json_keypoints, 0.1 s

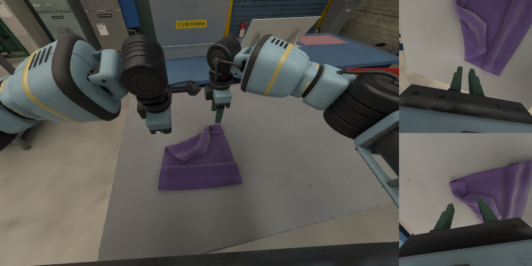R 607 -87 130, 5 0 -100, -99 -9 -5, 55. L 503 78 177, 30 3 -95, -95 -8 -30, 16. Base. Head -3 48. Camera 203 -4 477, 67 -3 -74, -5 -100 0
{"right": {"points": [600.7, -87.6, 249.8, 644.1, -83.8, 131.9, 569.8, -90.6, 128.0]}, "left": {"points": [466.7, 74.8, 291.1, 485.8, 76.8, 171.3, 519.7, 79.6, 182.1]}, "base": [0.0, 0.0, 0.000], "head": [-0.052, 0.840]}

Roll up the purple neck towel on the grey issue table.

{"right": {"points": [596.7, -98.5, 240.7, 637.1, -86.9, 122.2, 563.0, -96.1, 119.6]}, "left": {"points": [466.9, 74.7, 291.1, 486.0, 76.8, 171.3, 519.8, 79.5, 182.0]}, "base": [0.1, 0.0, 0.000]}
